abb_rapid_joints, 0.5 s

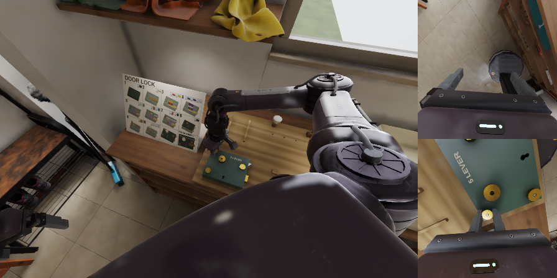R joints 67 56 -89 105 -75 -17 117, 415 -245 69, 0 0 -100, -33 94 0, 22. L joints -10 120 10 137 -67 19 146, 333 311 264, 0 0 -100, 0 -100 0, 110. Torso joints 798. Base. Head -30 56. Camera 117 -36 697, 49 -28 -83, -50 -86 0
T_ROB_R: MoveAbsJ [66.6,56.1,-88.8,105.2,-75.2,-17.4,117.1], vmax, fine, tool0;
T_ROB_R: g_MoveTo 22.1;
T_ROB_L: MoveAbsJ [-10.2,119.8,10.2,136.5,-66.9,18.6,145.8], vmax, fine, tool0;
T_ROB_L: g_MoveTo 110.0;
Set_torso [797.7];
Set_base [0.0,0.0,0.0];
Set_head [-30.2,55.5];

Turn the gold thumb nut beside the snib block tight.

T_ROB_R: MoveAbsJ [65.8,56.2,-87.7,105.2,-75.7,-17.7,125.5], vmax, fine, tool0;
T_ROB_R: g_MoveTo 12.1;
Set_base [0.1,0.1,0.0];
Set_head [-30.1,55.5];
